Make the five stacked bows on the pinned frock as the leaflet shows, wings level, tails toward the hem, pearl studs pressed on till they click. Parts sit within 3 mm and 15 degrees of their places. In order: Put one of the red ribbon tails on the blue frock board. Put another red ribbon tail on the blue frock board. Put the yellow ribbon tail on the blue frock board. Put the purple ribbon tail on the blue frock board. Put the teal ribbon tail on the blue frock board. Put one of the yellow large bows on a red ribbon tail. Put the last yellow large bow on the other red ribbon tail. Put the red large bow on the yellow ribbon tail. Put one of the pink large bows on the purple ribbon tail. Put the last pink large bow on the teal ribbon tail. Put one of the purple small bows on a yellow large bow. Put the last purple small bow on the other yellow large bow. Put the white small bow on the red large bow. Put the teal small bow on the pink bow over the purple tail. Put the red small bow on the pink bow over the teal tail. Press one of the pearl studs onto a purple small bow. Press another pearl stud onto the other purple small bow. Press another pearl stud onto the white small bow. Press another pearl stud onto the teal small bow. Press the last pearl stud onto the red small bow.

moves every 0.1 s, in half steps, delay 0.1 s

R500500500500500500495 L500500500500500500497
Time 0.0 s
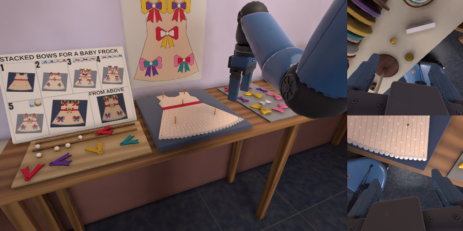C530 R553561391500600500562500578094e554523314 L347539263499600499562501579094e419488230

R496500495 L505502498500496500500
R490502487500500500482 L517504495502490499488
R476504471 L534512487502478499500
R462506454500500500468 L553522481499464498483
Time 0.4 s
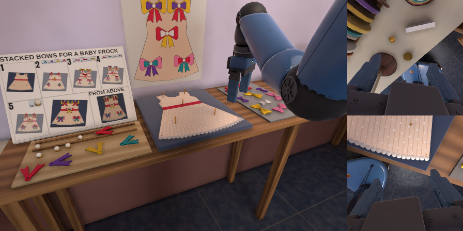C530 R551561390500600500562500578083e554524313 L349540262499600500557500582082e421491230

R451510439 L570530475499452498500
R445512430500500500477 L583536470500444500488
R441512428 L588538467500442500500
R441512428500500500493 L591538468499440498488
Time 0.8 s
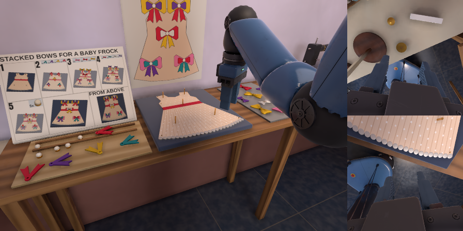C530 R540564376501600500562499578039e552527302 L365547256499600500522500598058e433506224

R441512428 L591538468499440498500
R440512428499500503500 L589538469499440498488
R444512433 L589538469499440498500
R449510440 L590538471499440498491
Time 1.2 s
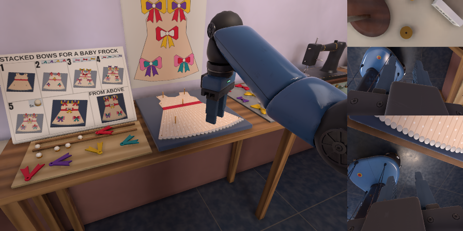C530 R526566360500600500562499578037e553528289 L386555249500600500476500597034e452519217

R459508453 L584532472499440498500
R475506469 L574526474500440500500
R487502486 L568518476500448500500
L571514477499460498500
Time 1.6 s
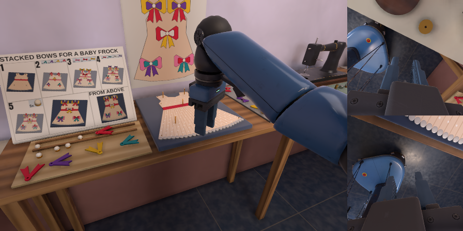C530 R519568351500600500562500578037e556528282 L404562243499600500435499576025e469526209

L559508480499470498500
R500500500 L540504487500480500500
L521500493500488500500
L505500498
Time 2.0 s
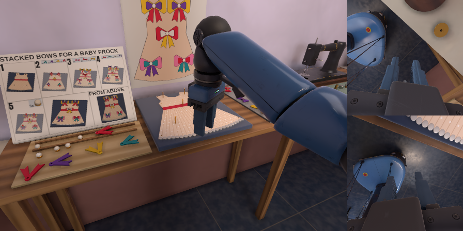C530 R519568350500600500562500578037e556528282 L415563239499600500421499561025e481528203

hold
hold
hold
B502498498
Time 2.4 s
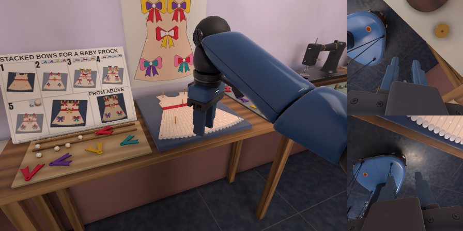C530 R518568350500600500562500578037e556528282 L415563239500600500420500560025e482528203

B505493494
B510487488
B516481481
B521474475
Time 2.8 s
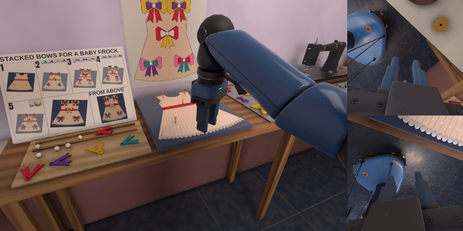C530 R523567357500600501565500576037e558528288 L415563249500600501423499563025e481528212

B525468470
B529464466
B531461462
B533457459
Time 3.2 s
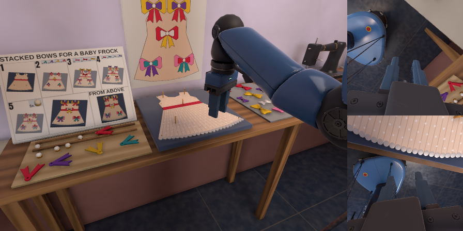C530 R537568379500600500573500569037e564528306 L418563283500600500430500571025e480528238

R502500499 B535454457
B537453455
B537452454
B536453455
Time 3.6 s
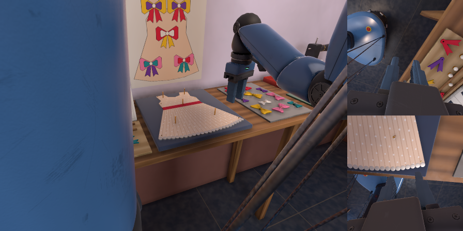C530 R558568404500600500581500558037e576528328 L428563325500600500440500580025e482528272

B535454457
B533457459
B531460462
B528465466
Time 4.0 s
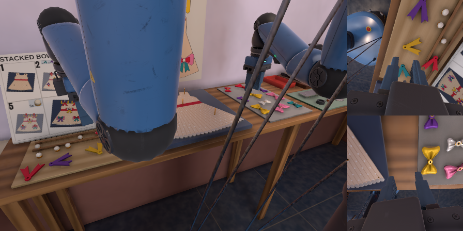C530 R579568422500600500588500548037e586528343 L441563359500600500450500586025e488528296

B524470471
B520475475
B516481481
B511487487
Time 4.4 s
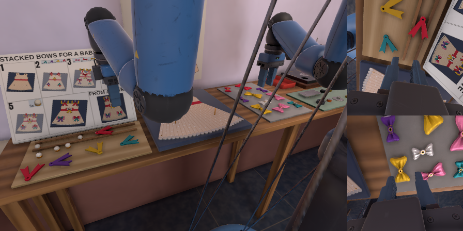C530 R596568435500600500591500541037e597528355 L453563384499600500457500590025e494528319

B505493494
hold
hold
hold
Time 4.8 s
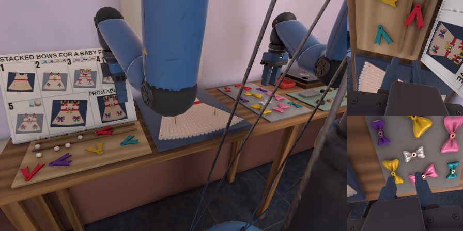C530 R599568436500600500592500539037e600528359 L455563388499600500459500591025e497528324

hold
hold
hold
hold
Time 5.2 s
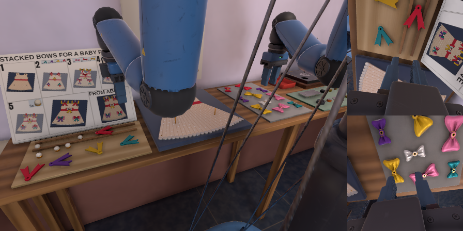C530 R599568436500600500592500539037e600528358 L455563388500600500459500591025e497528324

hold
hold
hold
R500506500 L500506500
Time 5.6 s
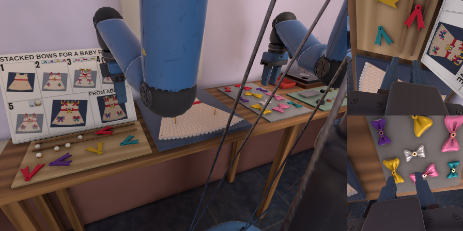C530 R599568436500600500592500539037e600528359 L455563387500600500459500591025e497528324

R501520502e500518500 L501520502e500518500
R500536500e500536500 L500534500e500536500
R500544500e500544500 L500544500e500544500
R500544500e500542500 L500546500e502542499
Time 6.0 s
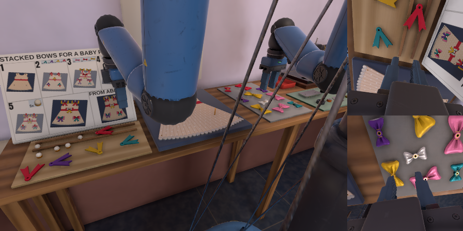C530 R599574436500600500592500539037e600532358 L455569388500600500459500591025e497532324

R500538500e500540500 L500540500e500540500
R500526500e501536502 L500524500e499536503
L500508500
hold
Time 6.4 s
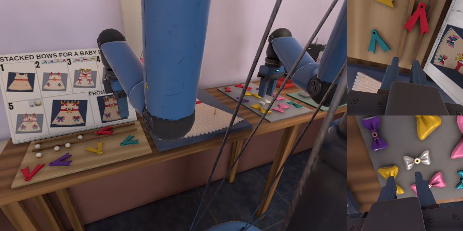C530 R599581436500600500592500539037e600541358 L455576388500600500459500591025e497541324

hold
hold
hold
L487504495
L471506489
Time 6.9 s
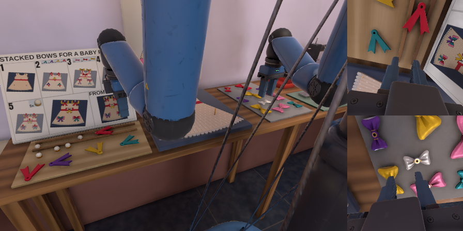C530 R599581436500600500592500539037e600542359 L455576388500600500459500591025e497541324

L446510482
L422514478
L412516474
L416516474
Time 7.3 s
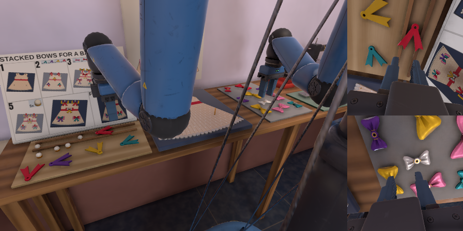C530 R599581436500600500592500539037e600542359 L443578384500600500459500591025e494541326

L439512481
L462506488
R502500499 L482502493
hold
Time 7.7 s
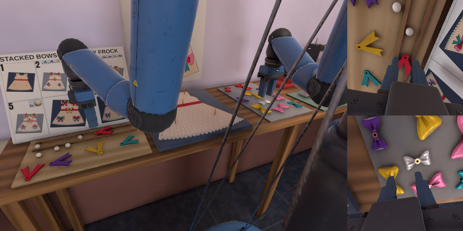C530 R599581436500600500592500539037e600542359 L429581380500600500459500591025e488540329

L500498500500500500500
hold
L500502500
L500510500
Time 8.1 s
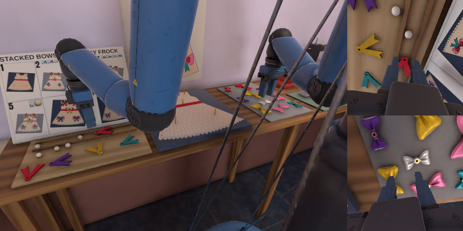C530 R599581436500600500592500539037e600542359 L429581380500600500459500591025e488540329

L503520501
L503530501
L501538502
L500534500
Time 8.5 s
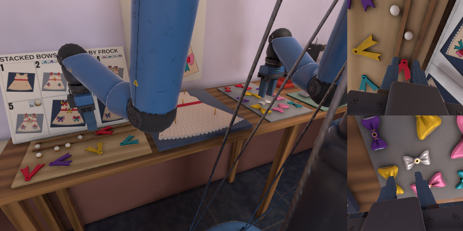C530 R599581436500600500592500539037e600542359 L429585380500600500459500591025e488540329

L502524499
L502512499
hold
L500500500
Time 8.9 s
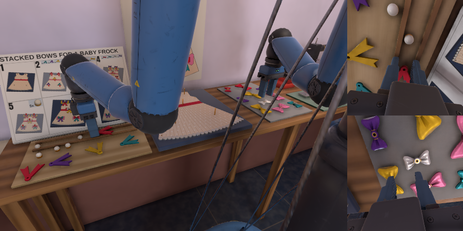C530 R599581436500600500592500539037e600542359 L429591380500600500459500591025e489540328

L500500500500500500475
hold
hold
hold
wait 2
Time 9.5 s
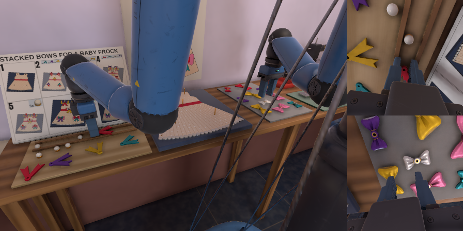C530 R599581436500600500592500539037e600542359 L429591380500600500459500591014e489540328

hold
hold
L500486500
L500472500
L511454504
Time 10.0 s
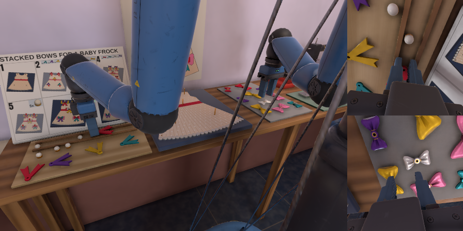C530 R599581436500600500592500539037e600542359 L429589380500600500459500591014e489540328

L526442510500504500500
L554460518500522500500
L578484527499540498500
L592496534499548498500
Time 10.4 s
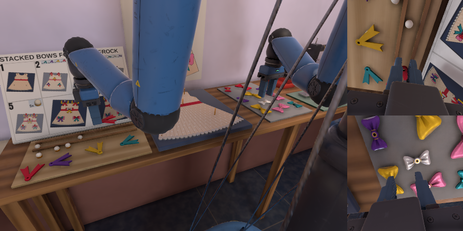C530 R599581436500600500592500539037e600542359 L435580382500600500466500594014e491540328

L599500535500546500500
L599500535502544499500
L598500533501544497500
L597502536501546497500
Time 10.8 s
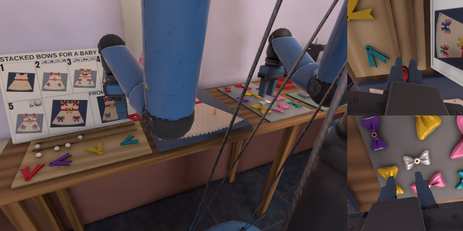C530 R599581436500600500592500539037e600542359 L456580390499600500500500600014e497541324

L593502542499546498500
L577500560499550498500
L555498580501552497500
L529498594502550499500
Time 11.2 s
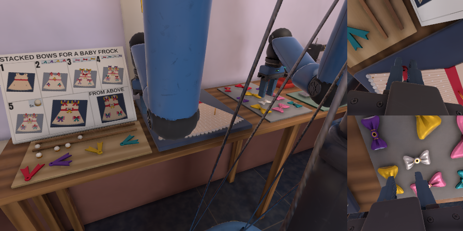C530 R599581436500600500592500539037e600542359 L476580399499600499536501593014e498541326

L507498604502546499500
L498498604501544497500
L495496603502544499500
L495496601503544501500
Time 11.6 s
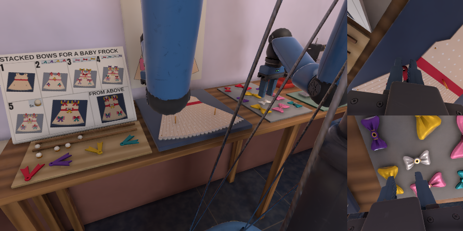C530 R599581436500600500592500539037e600542359 L479580424500600499570500571014e494535351

L495496601502544499500
L496496594502540499500
L496496580503534501500
L497498558503524501500
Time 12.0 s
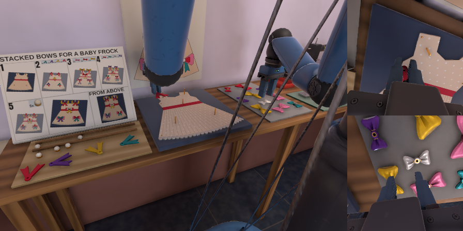C530 R599581436500600500592500539037e600542359 L479579444500600499588500548014e492527366

L498498534502514499500
L498498514502508499500
hold
hold
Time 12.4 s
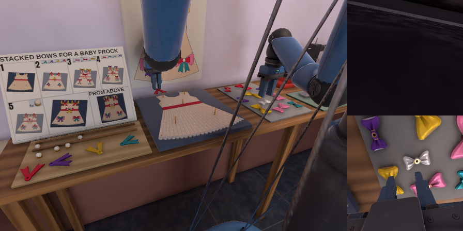C530 R599581436500600500592500539037e600542359 L478579453500600500593500536014e491522374

hold
L510502502
L519506504498498501500
L527508507
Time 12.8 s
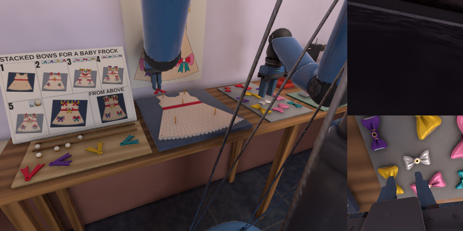C530 R599581436500600500592500539037e600542359 L479579453500600500593500536014e492522374

L529508507500498500500
L519508503
L507510501
L500508500
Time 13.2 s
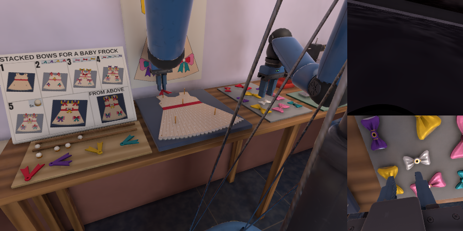C530 R599581436500600500592500539037e600542359 L484581454500600500593500537014e493521375

L500506500
L500512500
L500518500
L499522498
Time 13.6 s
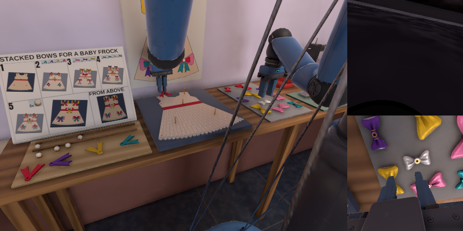C530 R599581436500600500592500539037e600542359 L484583454500600500593500537014e493521375

L500526500
L500522500
L500514500
hold
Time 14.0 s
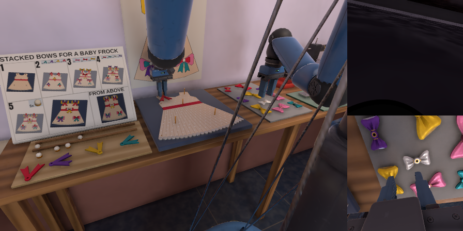C530 R599581436500600500592500539037e600542359 L484589454500600499593500537014e493521376

hold
L499500498
hold
L500500500500500500514
L500500500500500500509
hold
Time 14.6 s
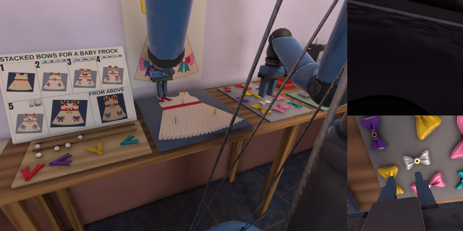C530 R599581436500600500592500539037e600542359 L484590454500600500593500537014e493521376

hold
hold
hold
hold
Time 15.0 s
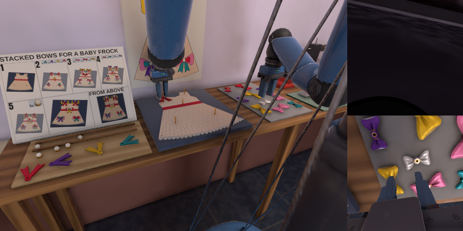C530 R599581436500600500592500539037e600542359 L484590454500600500593500537023e493521376

hold
L500486500
L499470498
L498454495500496500500
L495444483500490500500
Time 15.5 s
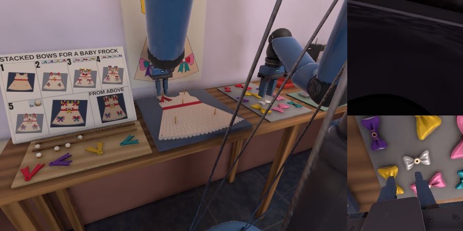C530 R599581436500600500592500539037e600542359 L484585454500600500593500537023e493521375

L483462453500472500500
L472488423500452500500
L467500407498442501500
L465502402498438501504
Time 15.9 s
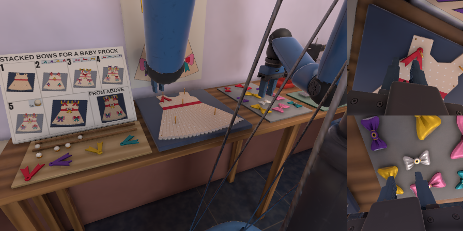C530 R599581436500600500592500539037e600542359 L480578441500600501580500561023e493528365

L464502400497436499500
L465502402497438499500
L465502402498438501500
L463504403498438501504
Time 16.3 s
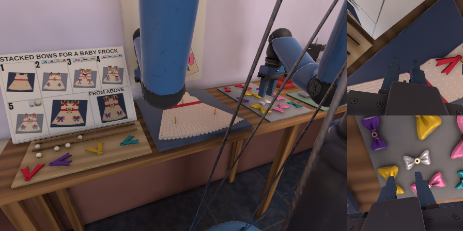C530 R599581436500600500592500539037e600542359 L472578420500600500543500590027e493536347

L460502404498442501497
L455502408498442501500
L446504413500438500500
L437504418500436500500
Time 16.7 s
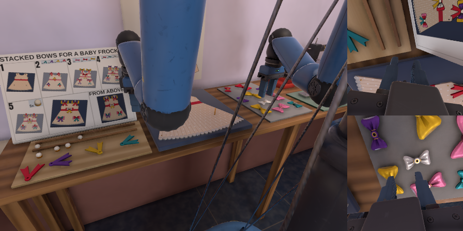C530 R599581436500600500592500539037e600542359 L462579399500600500498500600024e495540331

L434502420498436501500
L434502420498438501500
L432504421498438501500
L432504421498438501500
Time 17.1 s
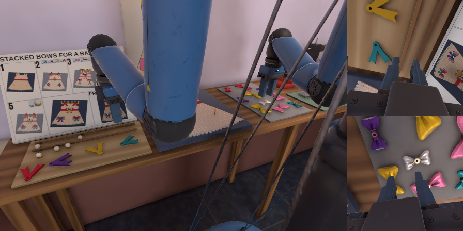C530 R599581436500600500592500539037e600542359 L446579379500600501446500584024e497541322

L432502421498440501500
L432502421498440501500
L430502422498438501500
L430504422498438501500
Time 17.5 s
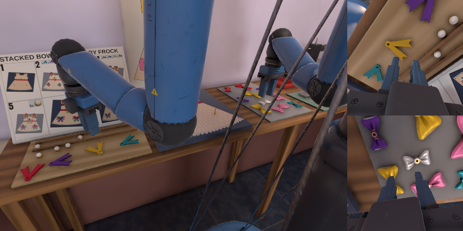C530 R599581436500600500592500539037e600542359 L433580363501600501417500555024e497541321

L429502420498440501500
L431502419498440501500
L431502419498438501500
L433502423498440501500
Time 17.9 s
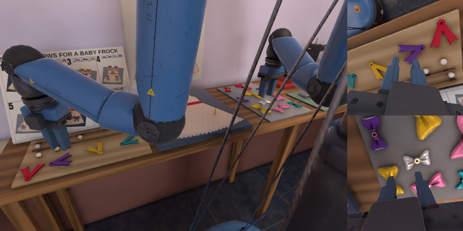C530 R599581436500600500592500539037e600542359 L416580344501600501400501505024e490541321

L438502429498446501500
L446502439498454501500
L461500456498466501500
L478498475498480501500
